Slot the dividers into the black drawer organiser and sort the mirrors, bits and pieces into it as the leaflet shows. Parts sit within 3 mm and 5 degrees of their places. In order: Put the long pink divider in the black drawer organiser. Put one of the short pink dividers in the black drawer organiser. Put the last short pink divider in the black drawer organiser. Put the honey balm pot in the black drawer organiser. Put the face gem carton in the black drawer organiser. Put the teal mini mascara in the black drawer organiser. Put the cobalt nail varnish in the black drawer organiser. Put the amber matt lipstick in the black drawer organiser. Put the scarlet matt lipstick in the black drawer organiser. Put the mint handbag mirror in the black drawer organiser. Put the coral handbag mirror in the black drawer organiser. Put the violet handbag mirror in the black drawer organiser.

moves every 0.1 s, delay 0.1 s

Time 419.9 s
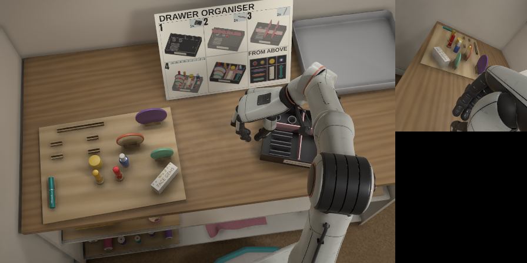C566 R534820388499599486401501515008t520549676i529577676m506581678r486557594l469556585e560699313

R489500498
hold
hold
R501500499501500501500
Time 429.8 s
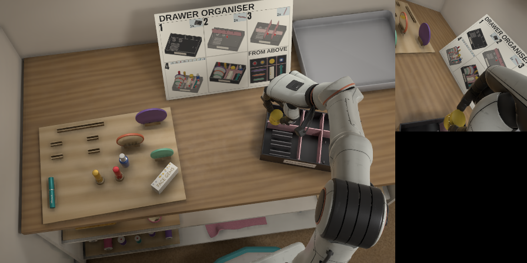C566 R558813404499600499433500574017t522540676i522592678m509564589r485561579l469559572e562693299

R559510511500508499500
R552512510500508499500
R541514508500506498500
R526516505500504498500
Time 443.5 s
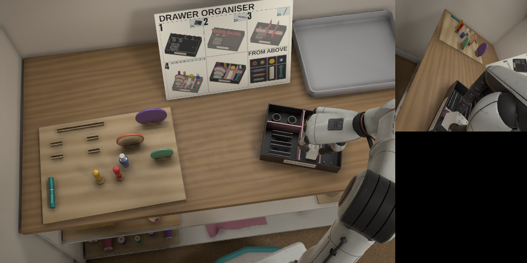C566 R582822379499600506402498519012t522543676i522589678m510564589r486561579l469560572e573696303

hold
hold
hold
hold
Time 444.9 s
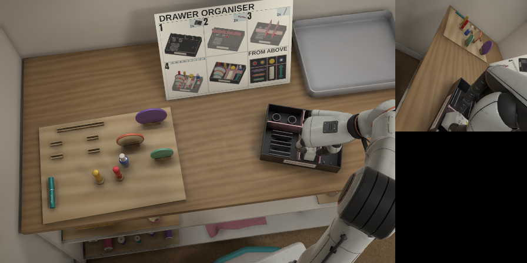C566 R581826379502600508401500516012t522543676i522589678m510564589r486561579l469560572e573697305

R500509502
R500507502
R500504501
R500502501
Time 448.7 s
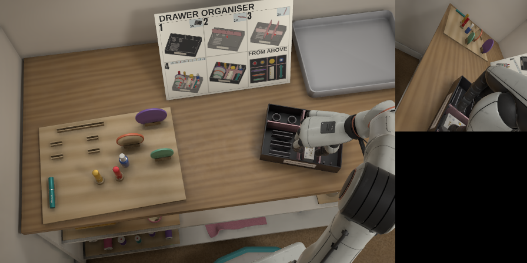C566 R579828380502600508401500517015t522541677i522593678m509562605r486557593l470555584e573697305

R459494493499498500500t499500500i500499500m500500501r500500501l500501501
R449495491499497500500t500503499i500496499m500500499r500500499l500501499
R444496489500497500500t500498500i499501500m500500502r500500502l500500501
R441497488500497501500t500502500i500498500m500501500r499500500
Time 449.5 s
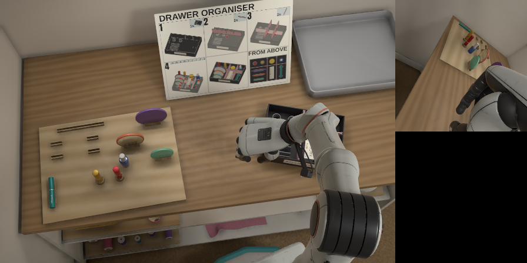C566 R532825371503600506400503509006t522547675i522586677m509562602r486557591l470556582e557692293

R440499488500497502500t500495501m500500503
R440499488499497502500i500501500m500500501r500500501
R441499489499497503500
R441499489500497503500
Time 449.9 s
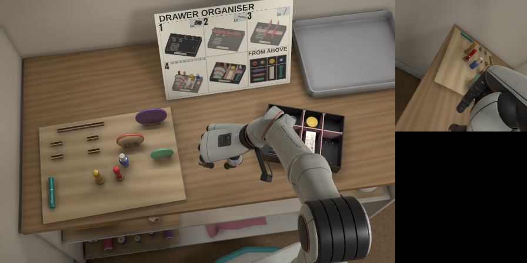C566 R509825367503600504400503505013t521542676i522591678m509562605r486557593l469556584e554691291

R440499488500497502500
R441499489500497502500
R441499489500497503500
R441500488500497503500
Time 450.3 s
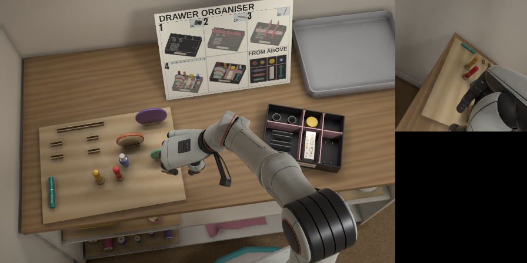C566 R483826362503600504400503500013t522542676i522591678m509562605r486557594l469556584e548692293

R441500489500497503500
R441499489500498503500
R441499489500497502500
R441500489499497502500
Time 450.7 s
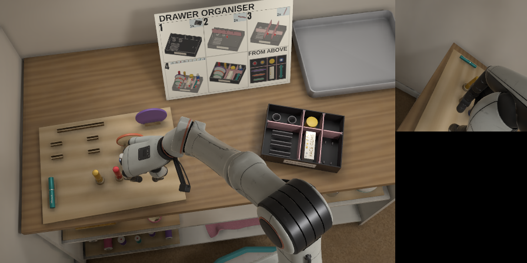C566 R457826356502600503400503496013t522542676i522591678m509562605r486557594l469556584e539695298

R441501489499497502500
R441500489500497503500
R441500489500497503500
R441501489500498502500
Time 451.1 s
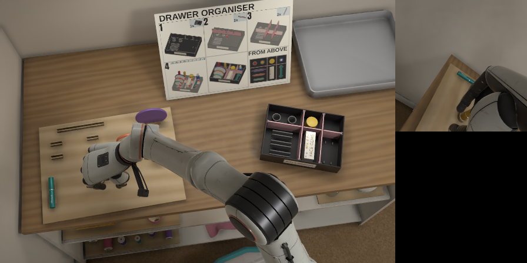C566 R431827351502600502400503491013t522542676i522591678m509562605r486557594l469556584e526700302

R441502489499498502500
R442502489499497502500
R443502489500497503500
R450503490500498503500
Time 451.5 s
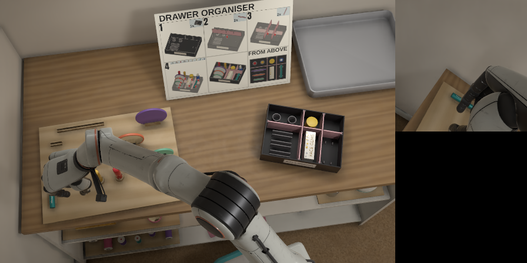C566 R406828346503600500401503487013t522542676i522591678m509562605r486557594l469556584e511708306

R459504492500498502500
R469505495
R480504497
R491502498500500502500
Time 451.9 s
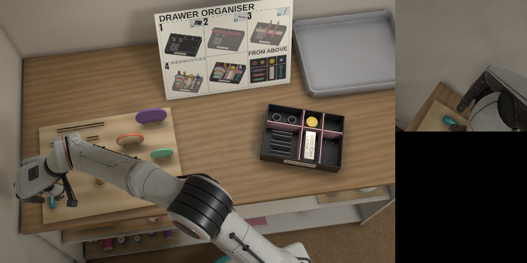C566 R389831343503600500401503484013t522542676i522591678m509562605r486557594l469556584e500718307

hold
R501499501500500502500
hold
hold
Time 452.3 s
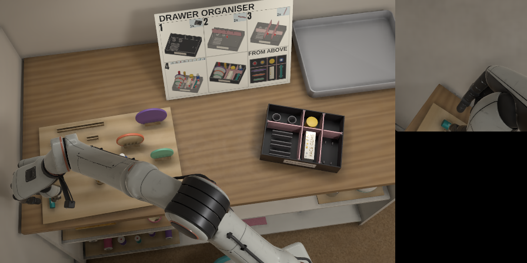C566 R387831343501600500401501484013t522542676i522591678m509562605r486557594l469556584e499719308

hold
hold
R502498500
R503498500
hold
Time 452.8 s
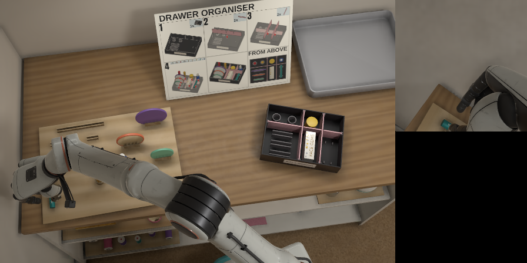C566 R388831343501600500401501484013t522542676i522591678m509562605r486557594l469556584e499719308

hold
R501500499
R503508498
R505516497
R505520497
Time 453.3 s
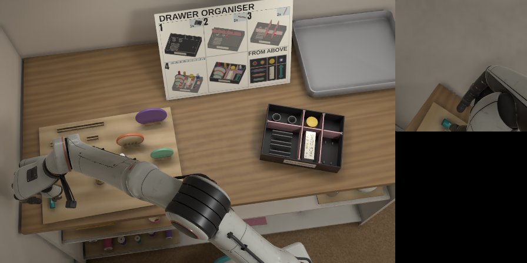C566 R388834342501600500401501484013t522542676i522591678m509562605r486557594l469556584e498720308

R503517499
R502510499
hold
hold
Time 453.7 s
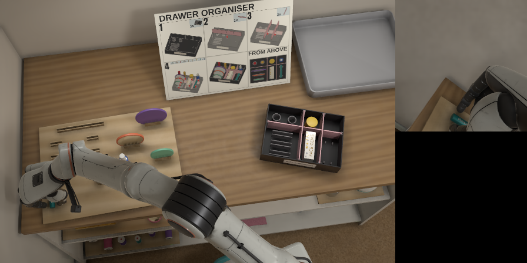C566 R389840342501600500401501484013t522542676i522591678m509562605r486557594l469556584e497721309

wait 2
Rt500504500i500494500
hold
R501499500t500504500i501494500
Rt500504500i501495500
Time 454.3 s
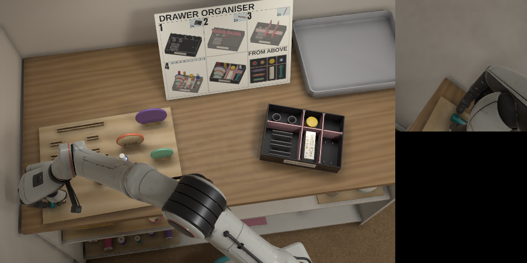C566 R389840342501600500401501484008t522545676i522586678m509562605r486557594l469556584e497721309

hold
Rt500503500
Rt500499500i500498499
R501499499t500503499i501495498m500500499r500500499l501500499
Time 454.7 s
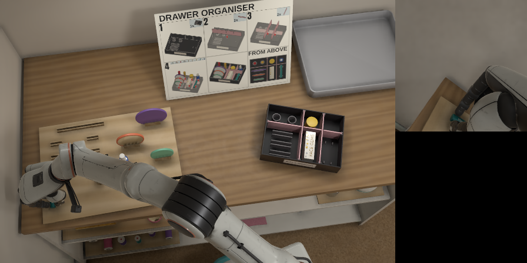C566 R389840342501600500401501484002t522549676i523582679m509562605r486557594l469556584e497721309

R501499499500499500500t500506498i501492497m500499495r500500496l501501496
Ri501493498
Rt500504499i500496499m500500495r500500496l501501496
Rt500504499m500500495r500500496l500501497
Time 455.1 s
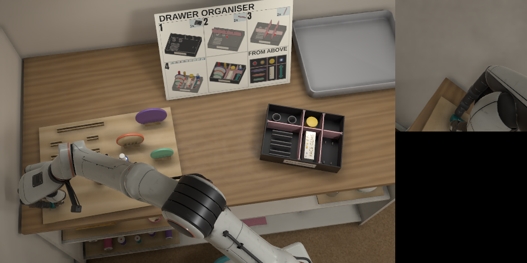C566 R389840342501600500401501483000t522550676i523579677m509561601r486557590l470557581e497721309

Rr500500496l500501497
Rm500500496r500501496l500501497
Rm500501497l500500497
Rr499502498
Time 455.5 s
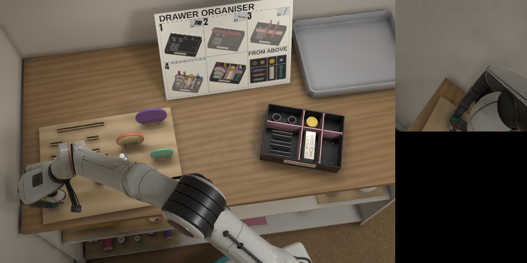C566 R389840342501600500401501483000t522550676i523579677m509562595r486558585l470558577e497721309

Rm500501498r499502498
hold
hold
R501487500
R502474500
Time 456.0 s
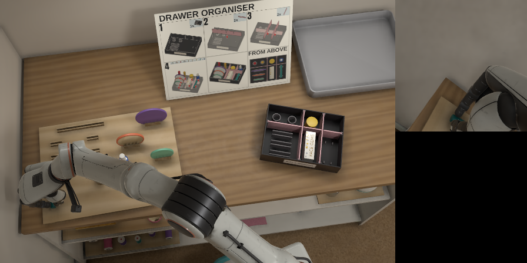C566 R389840342501600500401501483000t522550676i523579677m509563593r485559583l469558575e497721309

R506460500i500498499
R514456501499501500500t500502500i500498500m500500499r500501499l501501499
R531463505498502500500t499497502i499506502m499499513r500498511l501498510
R528483505t499498501i499504501m499499512l501498509
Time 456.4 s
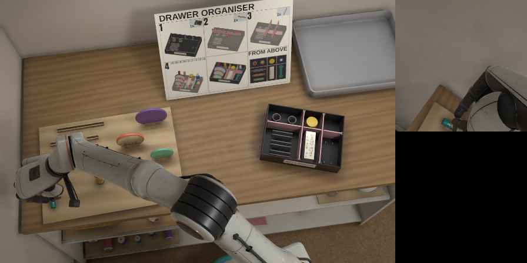C566 R392826342500600500401500484000t522554675i524575676m510563593r486560583l469558575e503714306

R513496502i499505501r500498508
Rm500501503r500500502l500500502
R501499499499500499500m500500501
hold
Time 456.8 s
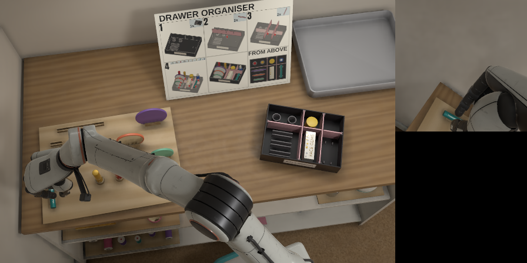C566 R398822344500600498401500485000t521552676i523581678m509562605r486557593l470556584e508710305

hold
R494506498501499500500t500497500i499503500
R485514497t500492500i499508500
R480519496501499500500t500491500i499510500
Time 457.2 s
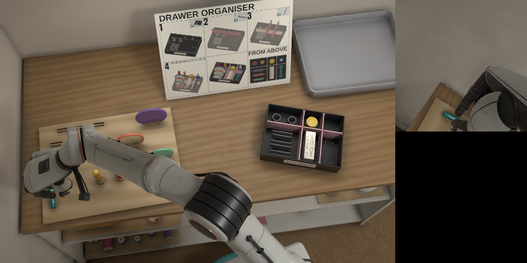C566 R398822344500600498401500485000t521551676i523581678m509562605r486557594l470556584e507711306

R481519497502499501500
R488522498t500497501
R495525498
R499522500
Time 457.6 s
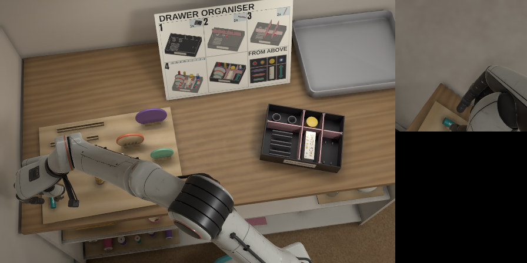C566 R389833342501600499401501483013t521542677i522590678m509562606r486557594l470556584e499719308

R501516500
R502511500
R502508499
hold
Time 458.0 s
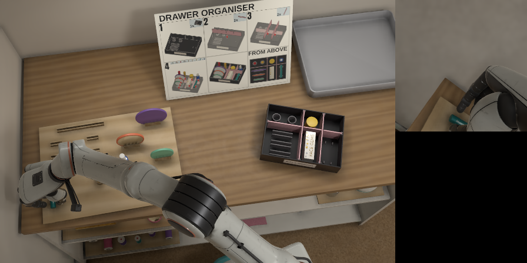C566 R389840342500600500401500483013t521542677i522590678m509562606r486557594l470556584e497721309

R501500500m499500500
hold
Ri500501500
Rt501504499i501499500
Rt500506500i501493501
R501499499i501491501m499500500
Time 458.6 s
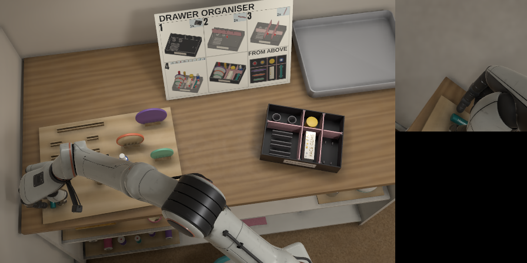C566 R389841342500600500401500484011t521543677i523590678m508562606r486557594l470556584e497722309

Rt500504500i501495500
Ri500497499m500499500
Rt500505499i500494498m501500499r500500499l501500499
Rt501508498i501491498m501499495r500500496l501500496
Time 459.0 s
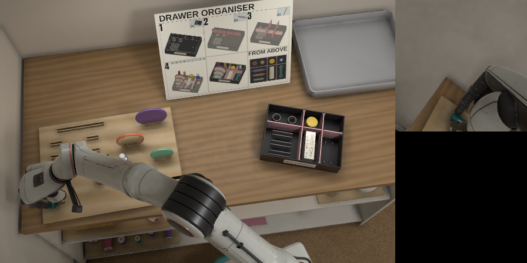C566 R389841342500600500401500484003t521548677i524583678m508562606r486557594l470556584e497722309

R501499500i501492498
Ri500493498m501500495r500500496l501501496
R501497500t501508498m501500495r500500496l501501496
R501487500r500501496
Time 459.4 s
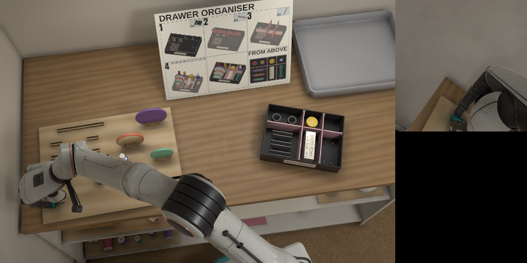C566 R389841342500600500401500484001t521549677i523580678m509562600r486557589l470556580e497722309

R502474500t500508498m500500496r500501496l500501497
R506461500i501494498m500500496r500501496l500501497
R514456501499500500500t500507498m500500496r500501496l500501497
R532462506498501499500t501506498i501495498m500500496l500501497
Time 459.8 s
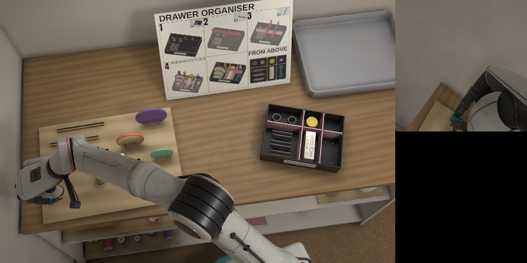C566 R391829343500600500401500484001t521549677i523580678m509562595r486558584l470558575e500717307

R551475509496502498500m500501497r499502498
R561484511495503499500t501507498
R562488511495503499500t501508498i501494499m500501499
R563491511494503498500m500501498r500501499
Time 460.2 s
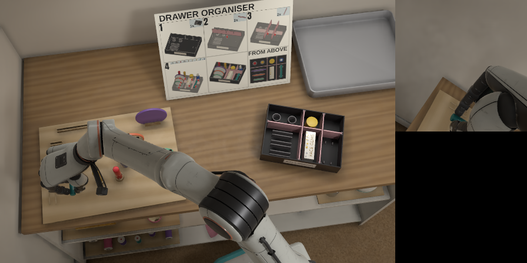C566 R412819347499600495401499487002t521549676i523580678m509563591r486560581l469559573e515706305

R564492512494502498500i501493498
R563494512495502498500t500507498r500501498l500501499
R563494511494503497500t500505498i501494498r500501499
R564494511494503497500t500505499i500495499m500500501r500500501l501500501
